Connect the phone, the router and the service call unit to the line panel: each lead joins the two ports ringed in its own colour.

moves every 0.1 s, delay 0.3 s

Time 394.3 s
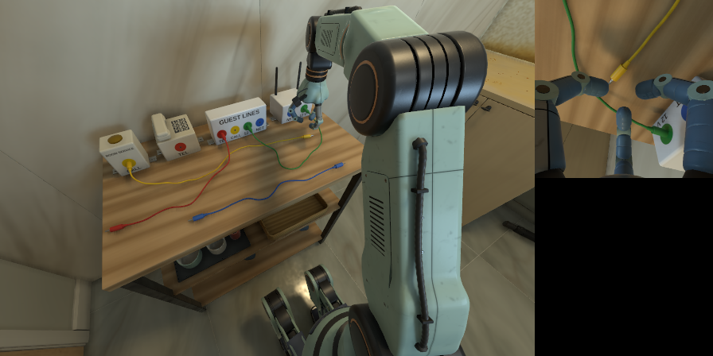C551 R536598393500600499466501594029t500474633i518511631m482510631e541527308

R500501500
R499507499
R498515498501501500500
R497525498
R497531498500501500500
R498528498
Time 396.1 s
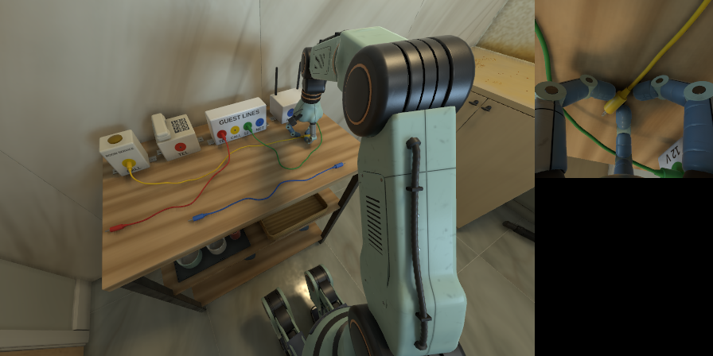C551 R535613392500600500467501594020t500483633i516509632m484509632e540528309

Rt500504498i495497497m505497497
Rt500508495i490494493m510494493
Rt500511493i487492490m513492490
R500497500
R499491500t500510494i493493494m509492493
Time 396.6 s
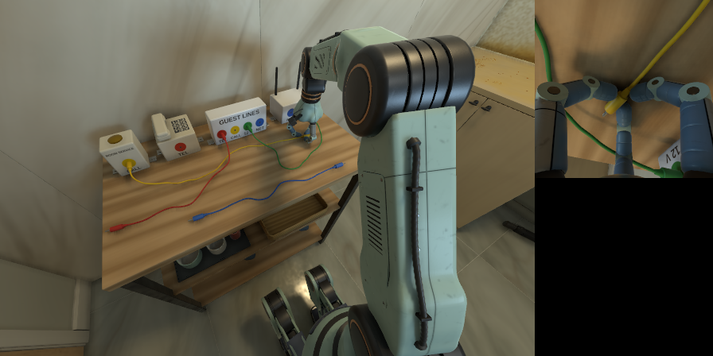C551 R535613392500600500467501594014t500484633i512508632m488508632e540528309

R497483499501497500500t500510494
R494476497502493500500t500507497i497495498m504494497
R490474495503489500500t500507496
R486478494503485500500
R484483493504483500500
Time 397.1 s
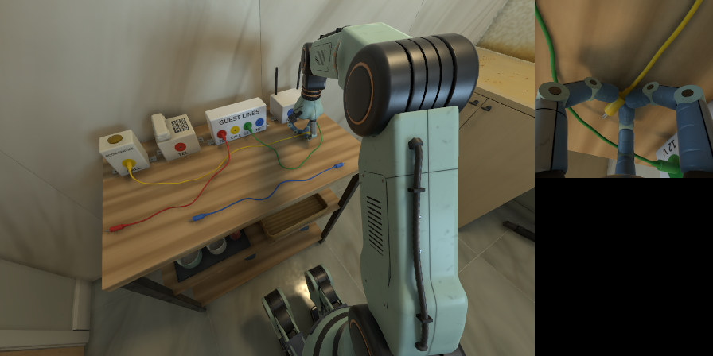C551 R534608392500600500464500593008t500485632i507507629m493508630e540526306

R483488493504483500500
R484491492504483500500
R483493492504482499500
R484494492504482499500
R483496492504482499500
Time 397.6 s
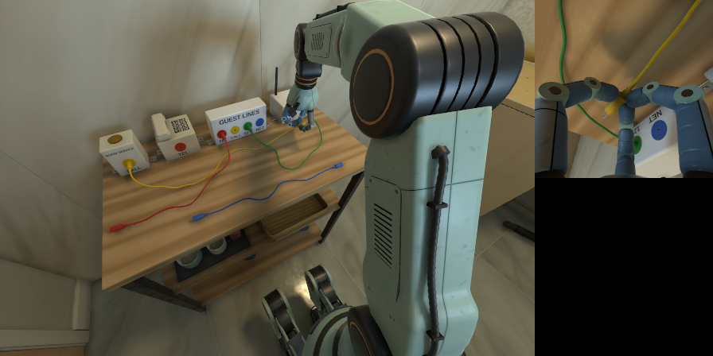C551 R525598388499600508436493576008t500485633i507507630m493508631e538520298

R483497493505482498500
R483498493505483498500
R484499492504483498500
R484499492504483498500
R484499492505483497500
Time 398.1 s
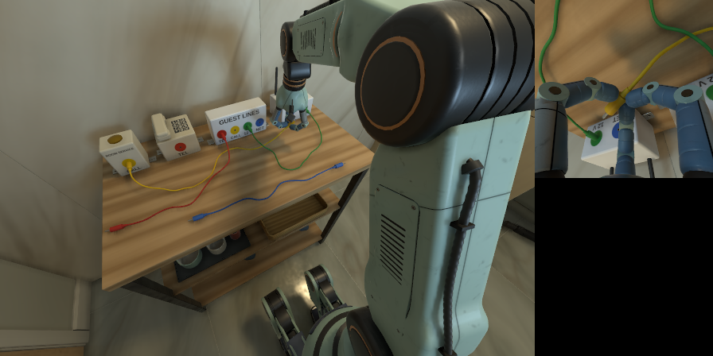C551 R516596385499599516415490552008t500485633i507507630m493508631e537516291

R484500492505483497500
R483501492505482497500
R483501493505483496500
R483501493504483496500
R483502493504483496500
